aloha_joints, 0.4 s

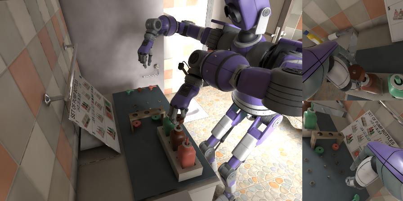R joints 135 99 -95 120 102 -68 -12, 394 -361 1066, 0 0 -100, 84 54 0, 10, tips 15 29 124, 15 65 125, 6 43 74, -10 40 65. L joints 131 35 -98 127 67 -99 114, 454 93 1037, -1 1 -100, -91 -42 0, 36, tips 15 -20 124, 25 -71 125, 6 -70 125, -11 -44 55. Torso joints 434. Base. Camera 744 548 1497, -30 -76 -57, -92 40 -5
[2.278, 0.615, -1.717, 2.219, 1.164, -1.732, 1.996, 0.37, 0.015, -0.020, 0.124, 0.025, -0.071, 0.125, 0.006, -0.070, 0.125, -0.011, -0.044, 0.055, 2.363, 1.731, -1.656, 2.096, 1.778, -1.187, -0.208, 0.10, 0.015, 0.029, 0.124, 0.015, 0.065, 0.125, 0.006, 0.043, 0.074, -0.010, 0.040, 0.065, 0.434, 0.000, 0.000, 0.000]

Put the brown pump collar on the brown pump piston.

[2.258, 0.623, -1.727, 2.234, 1.138, -1.723, 2.012, 0.21, 0.017, -0.045, 0.117, 0.022, -0.058, 0.122, 0.006, -0.060, 0.121, -0.010, -0.043, 0.056, 2.363, 1.731, -1.656, 2.095, 1.779, -1.187, -0.209, 0.10, 0.015, 0.029, 0.124, 0.015, 0.065, 0.125, 0.007, 0.043, 0.074, -0.010, 0.041, 0.066, 0.434, 0.000, 0.000, 0.000]
